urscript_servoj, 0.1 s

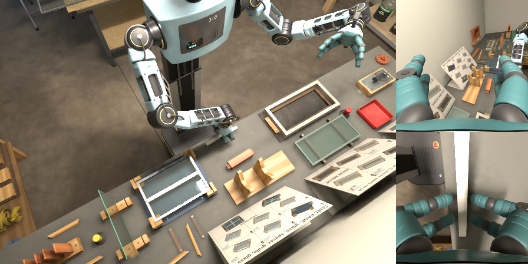R joints 57 15 -108 86 57 -65 83, 347 -15 11, 0 0 -100, 100 1 0, 22, tips 19 -19 109, 19 19 109, -19 19 109, -19 -19 109. L joints 19 35 36 95 -70 98 -153, 467 362 495, 47 -88 -7, -87 -44 -23, 112, tips 19 66 131, 19 -66 131, -19 -66 131, -19 66 131. Torso joints 903. Base. Camera 758 -395 1210, -37 21 -90, 51 86 0
servoj([0.9921, 0.2580, -1.8778, 1.4986, 0.9878, -1.1353, 1.4560]) # right
rq_move(205) # right
set_thumb([0.019, -0.019, 0.109]) # right
set_index([0.019, 0.019, 0.109]) # right
set_middle([-0.019, 0.019, 0.109]) # right
set_ring([-0.019, -0.019, 0.109]) # right
servoj([0.3314, 0.6082, 0.6310, 1.6606, -1.2218, 1.7048, -2.6737]) # left
rq_move(0) # left
set_thumb([0.019, 0.066, 0.131]) # left
set_index([0.019, -0.066, 0.131]) # left
set_middle([-0.019, -0.066, 0.131]) # left
set_ring([-0.019, 0.066, 0.131]) # left
set_torso([0.903])
set_base([0.000, 0.000, 0.0000])

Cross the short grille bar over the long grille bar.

servoj([0.9598, 0.2348, -1.8849, 1.4356, 0.9726, -1.1016, 1.4379]) # right
rq_move(204) # right
set_index([0.019, 0.020, 0.109]) # right
servoj([0.3314, 0.6083, 0.6313, 1.6596, -1.2214, 1.7054, -2.6742]) # left
set_base([0.000, 0.000, -0.0001])
